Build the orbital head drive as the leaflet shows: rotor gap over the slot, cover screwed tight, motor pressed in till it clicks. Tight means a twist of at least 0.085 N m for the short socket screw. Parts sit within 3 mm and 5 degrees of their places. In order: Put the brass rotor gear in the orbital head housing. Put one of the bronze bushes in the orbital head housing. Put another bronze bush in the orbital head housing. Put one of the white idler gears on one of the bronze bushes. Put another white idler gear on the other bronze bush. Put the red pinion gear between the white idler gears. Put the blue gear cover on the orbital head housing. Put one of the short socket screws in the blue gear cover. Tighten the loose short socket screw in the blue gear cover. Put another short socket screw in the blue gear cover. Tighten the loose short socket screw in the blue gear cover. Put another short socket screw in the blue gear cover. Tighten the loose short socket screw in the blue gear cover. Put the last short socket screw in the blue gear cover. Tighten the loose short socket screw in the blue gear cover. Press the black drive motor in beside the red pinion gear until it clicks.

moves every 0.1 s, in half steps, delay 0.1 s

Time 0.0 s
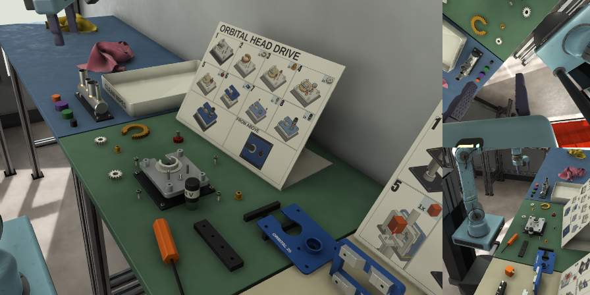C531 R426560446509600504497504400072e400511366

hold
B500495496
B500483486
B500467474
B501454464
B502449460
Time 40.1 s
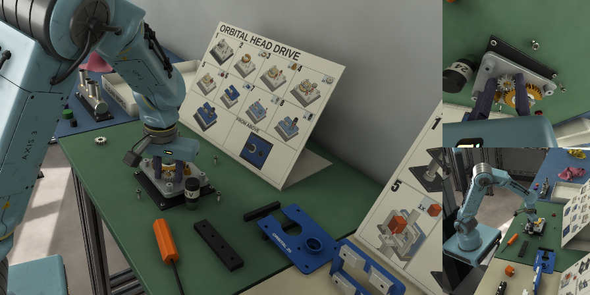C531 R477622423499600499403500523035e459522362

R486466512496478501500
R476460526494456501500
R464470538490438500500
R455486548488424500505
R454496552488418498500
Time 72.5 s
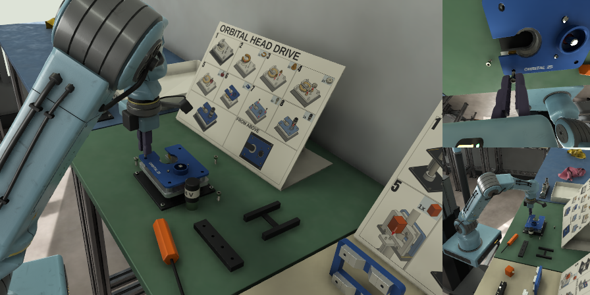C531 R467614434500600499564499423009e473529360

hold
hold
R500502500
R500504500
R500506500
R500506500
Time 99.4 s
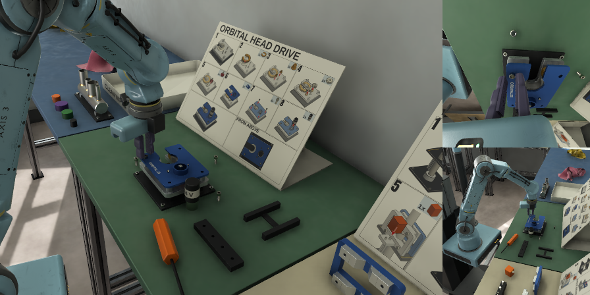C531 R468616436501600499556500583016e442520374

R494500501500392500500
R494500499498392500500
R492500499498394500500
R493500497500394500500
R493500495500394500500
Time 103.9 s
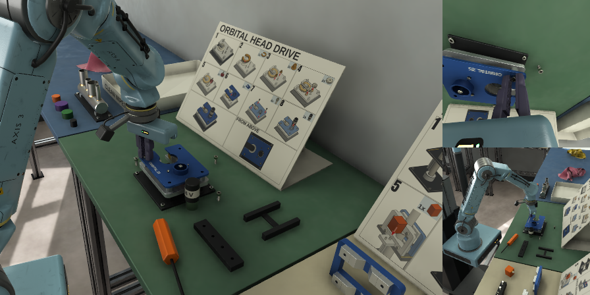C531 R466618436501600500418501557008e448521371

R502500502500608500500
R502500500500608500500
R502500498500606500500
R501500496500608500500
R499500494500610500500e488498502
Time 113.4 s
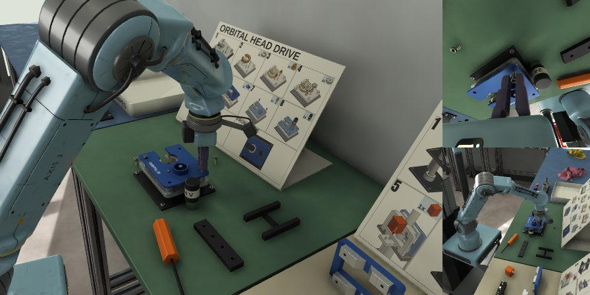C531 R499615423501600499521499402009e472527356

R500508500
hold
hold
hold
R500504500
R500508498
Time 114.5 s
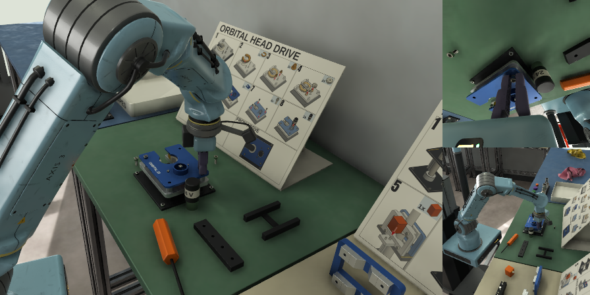C531 R499618423500600500511499401009e473528357

R496504501500602498500
R496504503500608498500
R496504503500608500500
R498504502500610500500e484494517
R499504504500608500500
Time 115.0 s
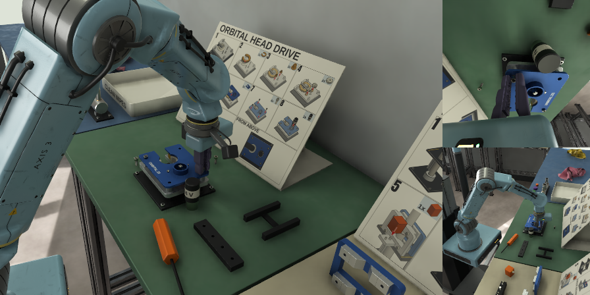C531 R498618424501600500429500430009e466525361

R499504504500610498500
R501504504500610498500
R501504504500612500500
R501504504500610500500
R503504504500608500500
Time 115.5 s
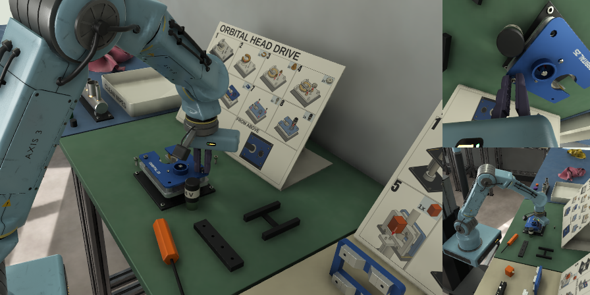C531 R497618425501600499403501524009e461524366

R503502504500610500500
R505502503500610500500
R504502501502612500500
R504502501502614498500
R504502501500614500500
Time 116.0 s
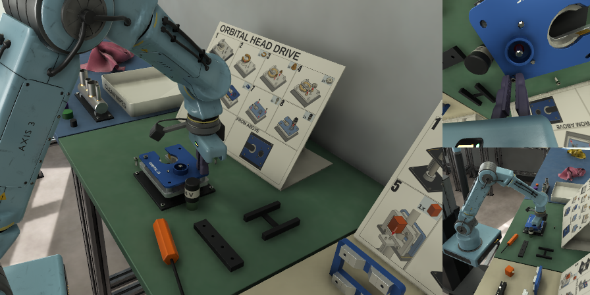C531 R498618425501600499469501595009e457523371

R504502499500614500500
R504502499500614500500
R504502497502616500500
R504502497502616500500
R504502497502612500500
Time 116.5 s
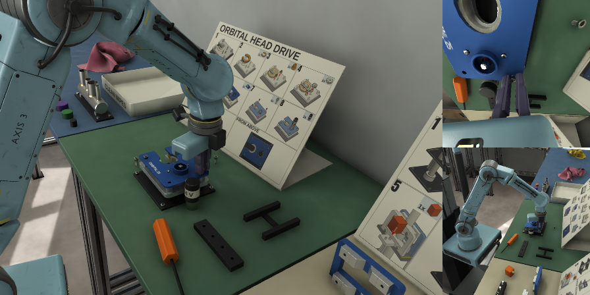C531 R499618425500600499569501572009e452523376

R501502496502612500500e487502510
R501502496502608498500
R502502498500590498500
R500502498500566500500
R500502500502530500500
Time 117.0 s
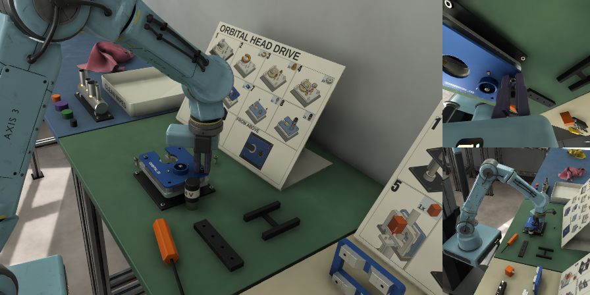C531 R500618424500600499598499482009e448524379

hold
R500502500500500500500
hold
hold
R500502500500498500510
R500502500500498500507
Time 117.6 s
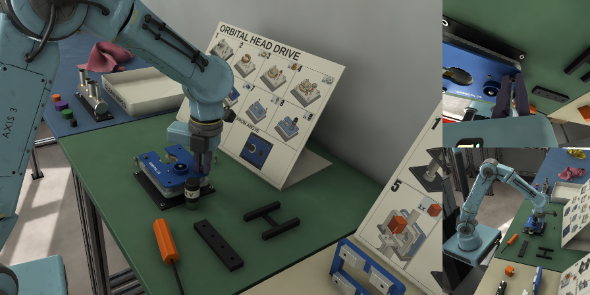C531 R499618424500600499595500468009e447524379

hold
R500500500
R502496502500486500500
R504492501500456500500
R505490503498428500500
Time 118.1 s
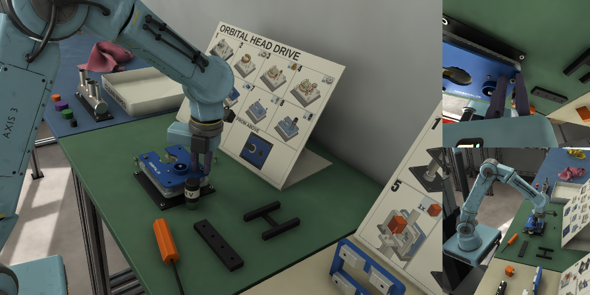C531 R500618424500600499596500473016e447524379

R501490506498404500500
R499494508500390500500
R497496507500388500500
R497500505498386500500
R495500505498386500500
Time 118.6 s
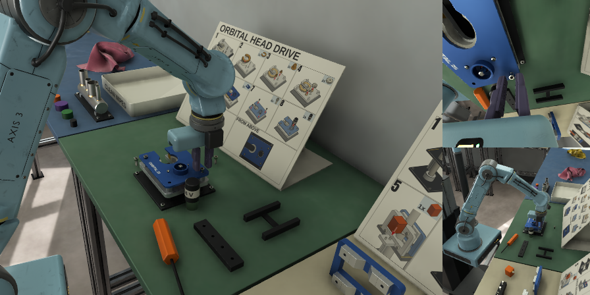C531 R500616425501600499582500557016e451523375

R492500503498388500500
R492500501498388500500
R492500501498388500500
R494500499500390500500
R494500499500390502500
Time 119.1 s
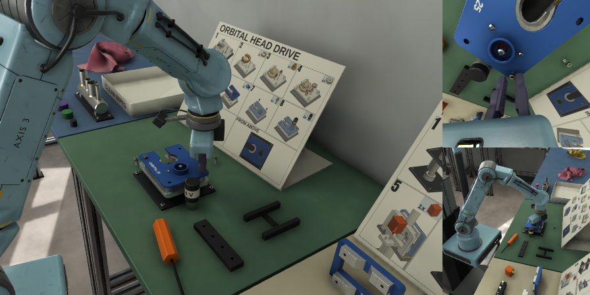C531 R498616426501600499490501599016e455523372

R495500497498392500500
R495502497498394500500
R495500493500392500500
R497500492500390500500
R497500492500394500500
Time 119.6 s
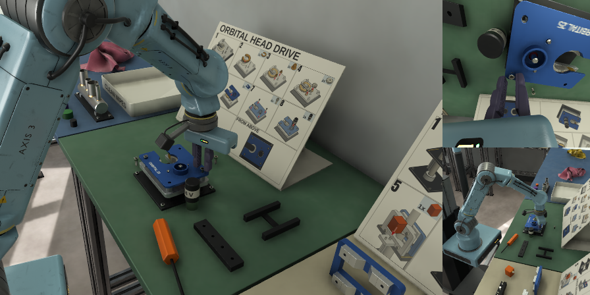C531 R497616425501600500410501543016e458523367

R499500494500392500500e523504476
R503500493500390500500
R505500493498392500500
R503502493498392500500
R505506495500394500500
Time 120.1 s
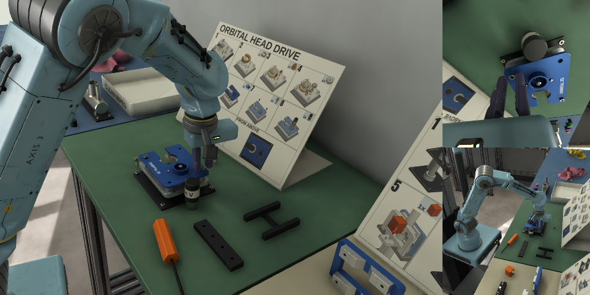C531 R497616423501600500416501445016e464524361

R506508497500404502500
R504510497500418502500
R502508502500450500500
R503504504500480498484
hold
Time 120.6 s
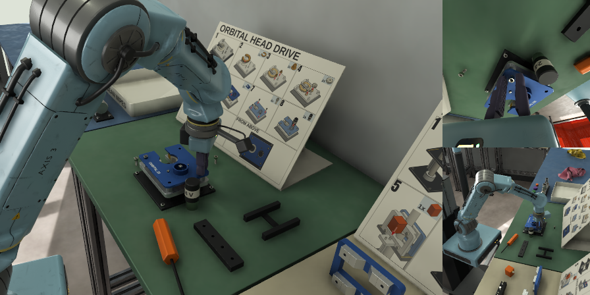C531 R498618423500600500479500402016e470526358

hold
R500500500
R500500500500504500500
R500500500500526500500
R498500500500556500500
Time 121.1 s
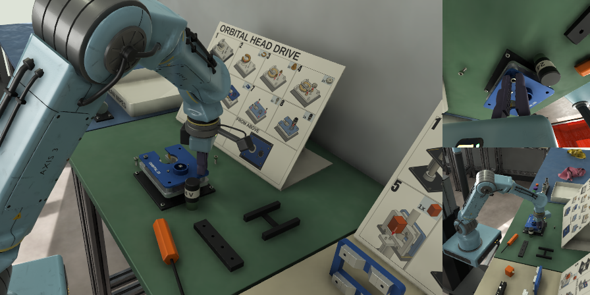C531 R498618423501600500480500402009e470526358

R498500500500582500500
R496500503502600500500
R496500503502604500500
R498500502500606500500
R499500504500608500500
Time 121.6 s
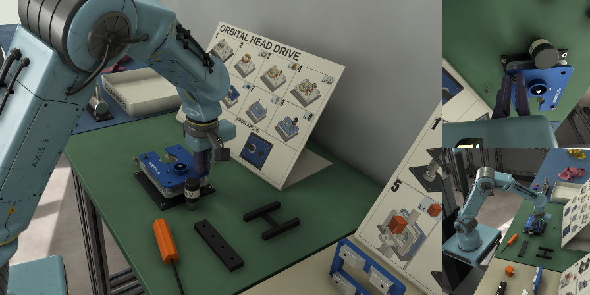C531 R498618424501600500418501443009e465525362

R499500504500610500500
R501500504500606500500
R501500504500606500500
R501500504500608500500
R503500504500610500500
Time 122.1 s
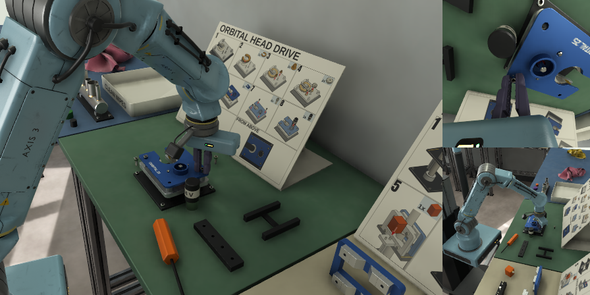C531 R498618425501600500408501540009e459524367

R503500504500608500500
R502500502500608500500
R504500501500606500500
R504500501502610500500
R504500499502612500500
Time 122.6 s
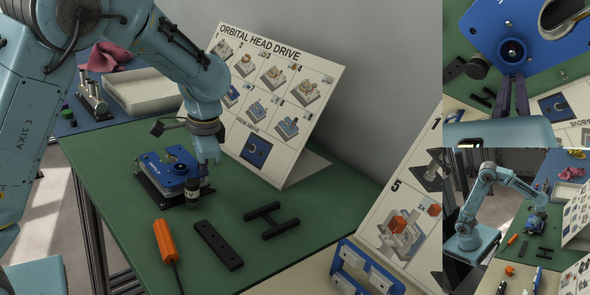C531 R498618425501600499487501599009e455523372

R504500499502614500500
R504500497500614500500
R504500497502614500500e490500512
R504500497502614500500
R501500496502612500500
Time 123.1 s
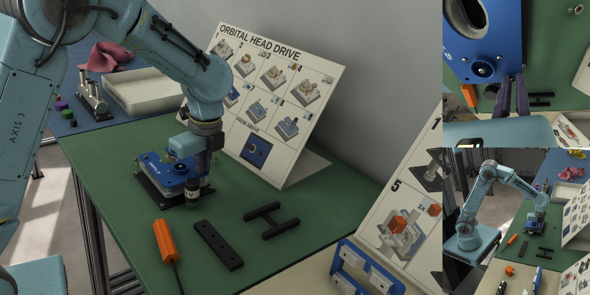C531 R499618425501600499580500560009e451523376

R501500496502608500500
R501500496502592500500
R500500498500570500500
R500500498500538500500
R500500500500512500500
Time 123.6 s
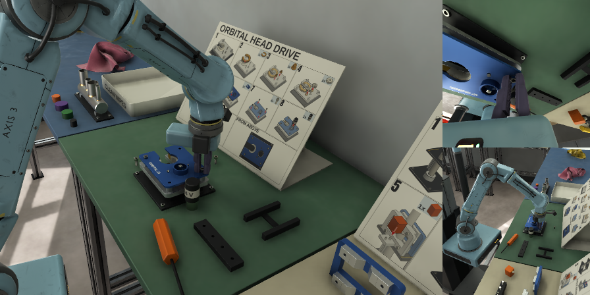C531 R499618424500600499597500474009e447524380

hold
hold
R500500500500500500510
R500500500500500500507
hold
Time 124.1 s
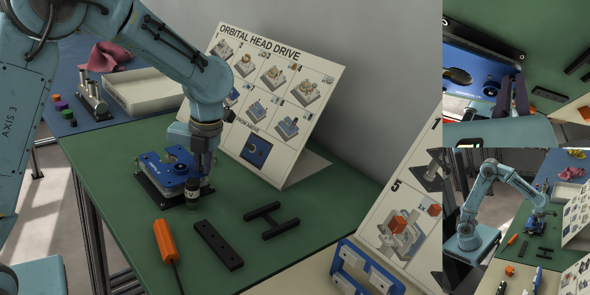C531 R499618424500600499595500469011e447524380

R500500500
R500498500500490500500
R504494501500462500500
R505490503500432500500
R503490504500412500500
